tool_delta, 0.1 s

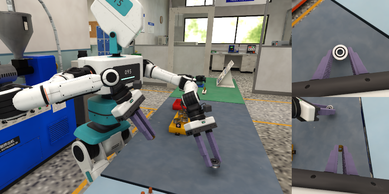R 17 337 651, 54 84 2, -50 34 -80, 12. L 261 447 643, 28 82 -50, -87 0 -50, 43. Base. Camera 497, 0 28 96, 100 0 0

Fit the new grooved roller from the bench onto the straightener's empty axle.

R500500500500500500488 L469487464503499496490 B500500500
